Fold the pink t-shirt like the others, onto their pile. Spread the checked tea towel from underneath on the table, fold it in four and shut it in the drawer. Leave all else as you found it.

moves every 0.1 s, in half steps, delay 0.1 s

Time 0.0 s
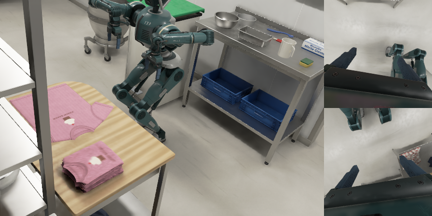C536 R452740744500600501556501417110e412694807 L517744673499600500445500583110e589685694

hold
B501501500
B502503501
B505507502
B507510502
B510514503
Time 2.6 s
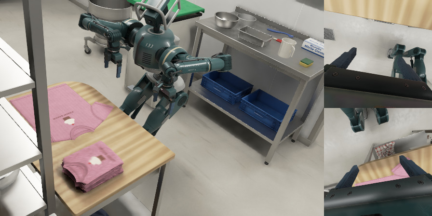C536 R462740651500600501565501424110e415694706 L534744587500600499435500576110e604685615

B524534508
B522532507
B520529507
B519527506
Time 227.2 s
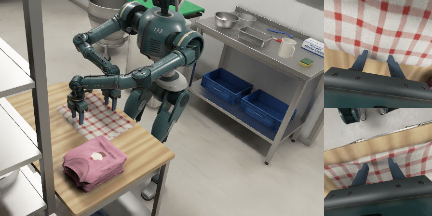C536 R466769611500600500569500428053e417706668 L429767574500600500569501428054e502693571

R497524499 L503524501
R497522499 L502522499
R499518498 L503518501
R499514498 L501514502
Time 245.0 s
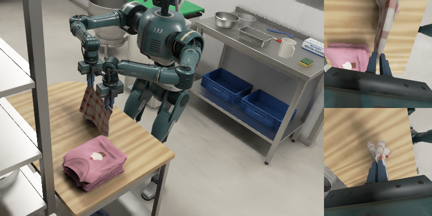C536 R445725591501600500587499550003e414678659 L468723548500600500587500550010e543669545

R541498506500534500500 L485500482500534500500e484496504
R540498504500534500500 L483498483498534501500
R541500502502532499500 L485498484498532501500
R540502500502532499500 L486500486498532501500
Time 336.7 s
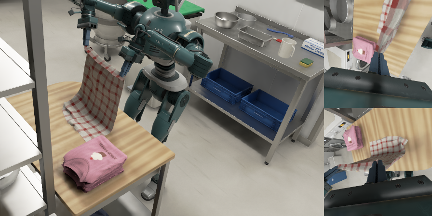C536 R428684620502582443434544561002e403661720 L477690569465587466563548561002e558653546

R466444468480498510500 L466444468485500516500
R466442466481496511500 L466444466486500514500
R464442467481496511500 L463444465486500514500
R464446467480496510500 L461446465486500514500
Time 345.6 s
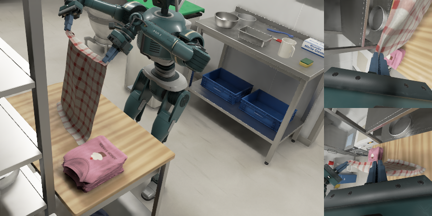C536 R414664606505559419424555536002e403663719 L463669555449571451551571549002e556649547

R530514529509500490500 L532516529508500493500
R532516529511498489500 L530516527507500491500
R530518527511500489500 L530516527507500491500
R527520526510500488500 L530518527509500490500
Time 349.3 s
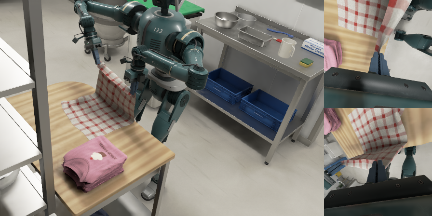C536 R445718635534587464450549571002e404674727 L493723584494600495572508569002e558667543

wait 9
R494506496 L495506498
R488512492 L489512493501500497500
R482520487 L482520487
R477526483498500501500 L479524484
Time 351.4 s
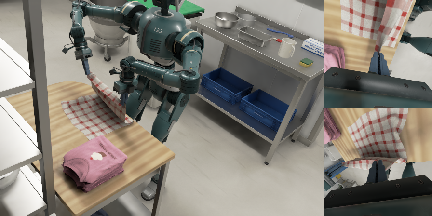C536 R432732626532586462450550570002e403680721 L482737576496600496572505569002e550674543

R474528482499500503500 L477526483
R474526482e496502484 L475526486
R472526483498500501500 L477526485e480502503
R472524483499500503500 L477524485502498499500e478502504
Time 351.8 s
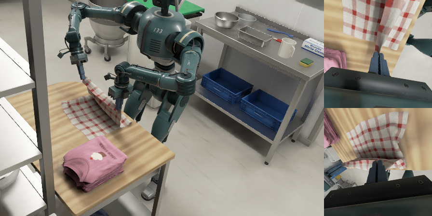C536 R426738622532586461449550570002e402681718 L477743573497600497572504569002e547676544

R474526482 L475522486e481512505
R474526482499500503500e498512484 L475526486502500499500e481516505
R472526483e499516485 L475526486
R473530485498502501500e499516485 L477526485499500498500
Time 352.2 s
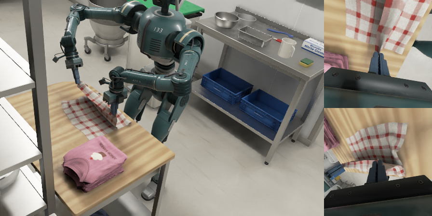C536 R421744618530587461448550569002e402684714 L472748570498600498572503569002e543679545

R472524483498502501500e499510481 L478520487
R474528482499500503500 L478524487
R474528482 L478526487502500499500
R474528482499500503500 L478526487
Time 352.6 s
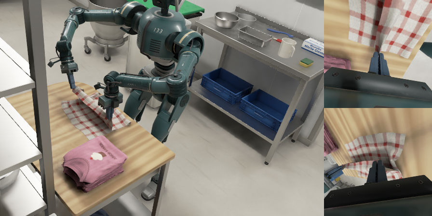C536 R415750614530587460448550569002e402686710 L467753567499600498572502569002e538681546

R475528484 L480524486
R475528484497500503500 L480522486
R475530484 L481524488
R475528484497500503500 L479524489502500499500
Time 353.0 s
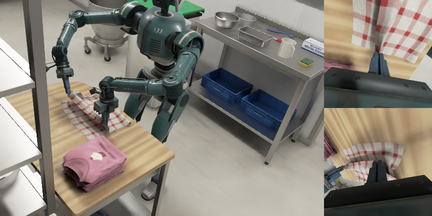C536 R410756611528586458447550568002e402690706 L463758564499600499572501569002e534684547

R475528484 L481524488
R477530483497502503500 L481522490
R477530483 L483522489
R477530485497500503500 L481520490
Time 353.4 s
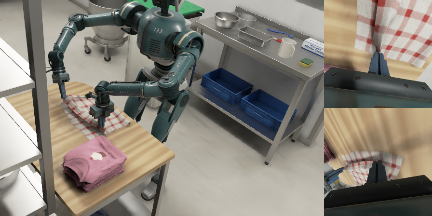C536 R405762607527586457446551567002e403693702 L459763562500600500572500569002e530687549

R481524488 L486518490
R486518490 L489512493
L494506496
hold
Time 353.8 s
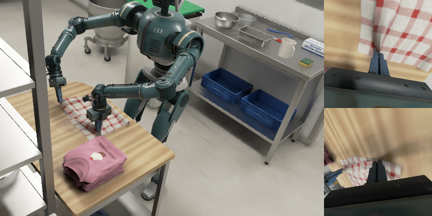C536 R402766605526586456446551567002e404696699 L456766560499600500572501569002e528689551

R500500500
hold
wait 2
L500500500501500497500
hold
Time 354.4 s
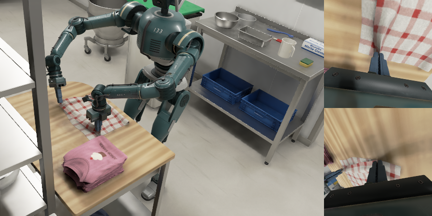C536 R402766605526586456446551567002e404696699 L456766560500600500572500569002e528689551

R497502499 L498502501
R496504500 L496504500
R494508500502500499500 L493508498
R492510501504502500500 L491510499
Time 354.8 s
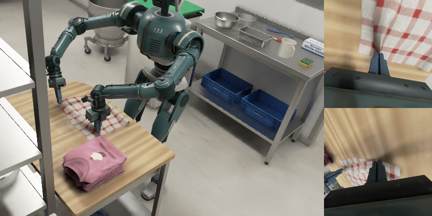C536 R401767605526586456446551567002e404696699 L456767560501600500572500569002e527689551

R491510499e498492488 L489510500
R491510499504500500500e500496487 L490508497
R491508499 L491508499
R496510500504500500500 L491508499
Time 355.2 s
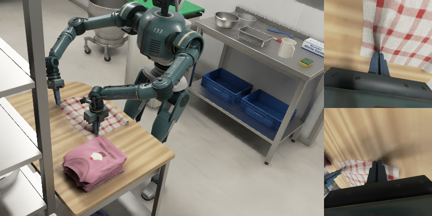C536 R399769605526587459446549568002e404696696 L454769560501600500572499569002e525691552

R496508500 L491508499
R496506500
L497502499
hold
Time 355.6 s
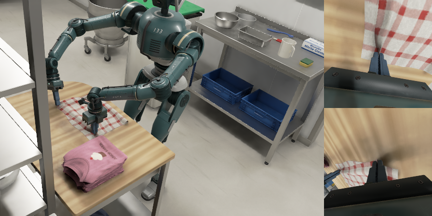C536 R398770605526588460446548569002e404696695 L452770559500600500572500569002e524691553

L500502500
hold
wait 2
R498500501505500502510 L499500498500500500510
R499500503508502505513 L499500498500500500514
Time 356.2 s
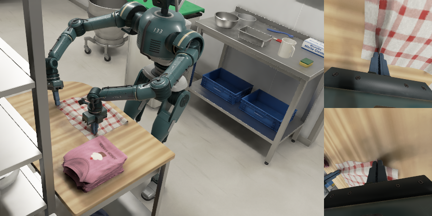C536 R398770605525589461445546570007e404696695 L452770559500600500572500569005e524691553

R499498503512502510500 L497500497
R497498503516502513511 L494500496500500500514
R495498504518502514500 L492500495
R492500507518502514500 L490500491
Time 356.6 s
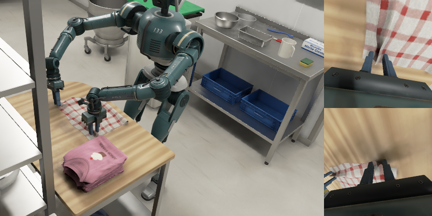C536 R397770606516594470443534575026e404693692 L451770558500600500572500569028e523692554

R488502513518502514500 L487500488
R484502519518502513500 L485500484
R481502522517502511500 L484500485
R480502520514500510500 L484500485
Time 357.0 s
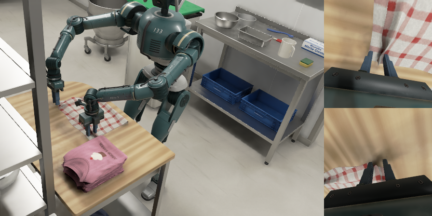C536 R394770609507598482442518579026e404690689 L448770555501600500572499569028e520692556

R480504520514500510500e500486487 L484500485
R480504520512502508500 L484500485501500502503
R480502520512502508500 L483500483
R482502522511502507506 L484498485498500501507
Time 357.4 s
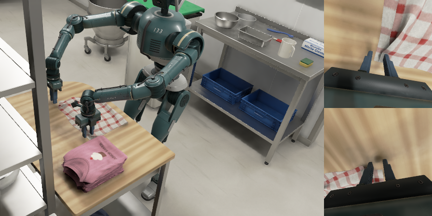C536 R390771614500600491441507581026e403688687 L445770552500600501572500569031e517693558

R489492515508504505500 L486490490498502501500
R495482510505508502508 L491482493500504500500
R500474506503508501500 L494476496500506500500
R501474504503508501506 L496476500500506500505e499480496
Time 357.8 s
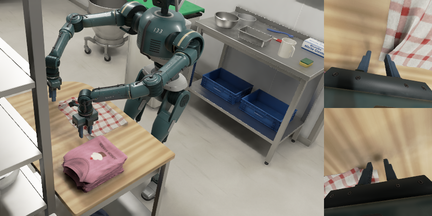C536 R388768616498600496445502583034e403686688 L443767550500600500574500567037e515691559

R501474504503506501500 L498476501500506500500
R503474503502506499500 L498476501500504500500
R503474503502508499500 L498476501500504500500
R503476503502508499504 L498476501500504500503
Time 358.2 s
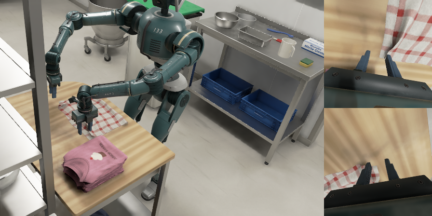C536 R389762617497600498450500587040e402683689 L442761551500600500577500564045e515688558

R501480502 L498482501500504500500
R500486500499504498500 L498488501500504500500
R500492500 L500494500
hold
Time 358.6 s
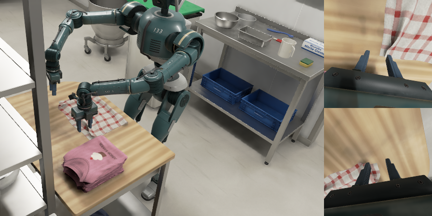C536 R389759617498600497452501588041e402682690 L442759551500600500578500562045e515687557

hold
hold
R507500495500498500500 L507498508500492500500
R514500491502496499505 L517496517500482500504
R522500483502494499500 L527494526500474500500
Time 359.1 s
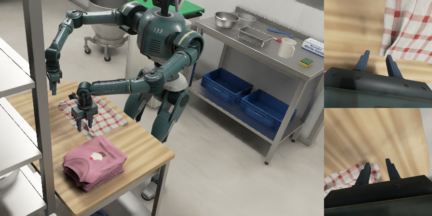C536 R390759617498600498451501587041e402682689 L443758552500600500576500565045e517686556

R526502479502492499505e504496477 L534496534500466500505
R528502477502492499500 L536496540499462498500
R528500477502492499504 L534496540501462497503
R528500477501494497500 L532496539502462499500
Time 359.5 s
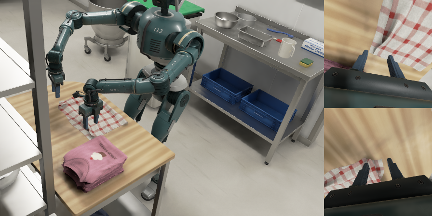C536 R395759612498600499447500585052e403682684 L450757559500600499557500582055e524685552

R529500476501492497504 L533498541500462500503
R529500476500492500500 L533498541500462500500e522496490
R529502476500492500504 L530500540501462497503e514494492
R529502476502494499500 L526498541502462499500
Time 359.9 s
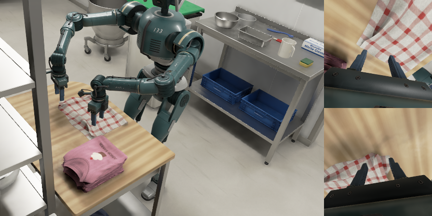C536 R401759607499600499442500581060e405682679 L456757568500600500533501594061e528684550

R529502476502494499500 L526500541500462500500
R529500476500494500500 L526500540500462500500
R531502475500494500500 L524502542501462497500
R531504474500494500500e511498472 L519502544501462497500
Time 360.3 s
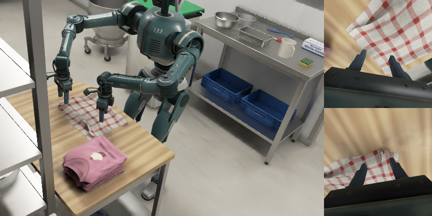C536 R408760602500600500438500579061e407683674 L462757576500600500506500600061e530685549

R531506474 L514504548500462500500
R531506475500496500500 L510506550500464500500
R533508475499494498500 L506510555500462500500
R533510473500494500500 L500512558499462498500e471510515
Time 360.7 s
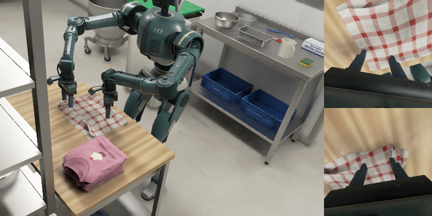C536 R414761597500600501436499577061e409684668 L464758586500600500478500598061e528688550

R533512473500494500500 L498514563501462497500
R533512473 L492514565500462500500
R533514473500496500500 L489516568500462500500
R534514472500496500500 L484520572500462500500
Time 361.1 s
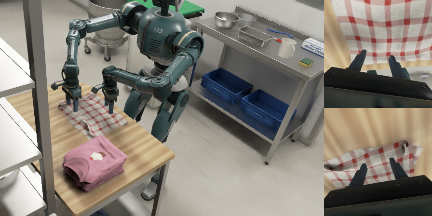C536 R421763591500600501433500574061e413686662 L463761600500600500452500588061e520692555

R533516473498496501500 L480520567500464500500
R528514477 L481518558500472500500
R520510484500498500500 L486512542500480500500
R510504492 L491506522
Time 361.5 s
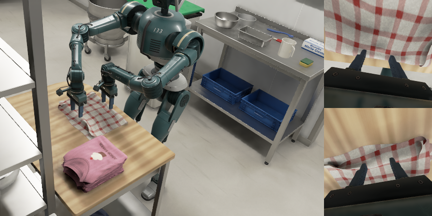C536 R428766586500600500431500573061e417689657 L460765613500600500433500574061e513697562

L496502506501496502500
hold
hold
R497504499 L498506501
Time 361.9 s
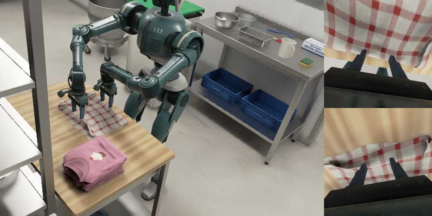C536 R428767586500600500431500572061e418689657 L459765615500600500431500572061e512697563

R495510498 L496510501
R493518498 L496516500
R493522498 L496520500
R496524500 L497524499e496506506
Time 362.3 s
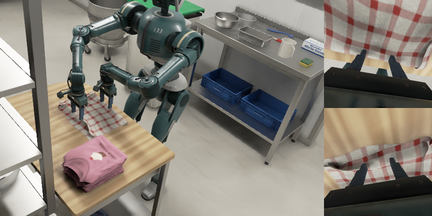C536 R427769585500600500431500572061e419691656 L458768615500600500431500572061e512699564

R498524501 L500524500
R500520500 L500520500
R499514498 L500514500
L500508500
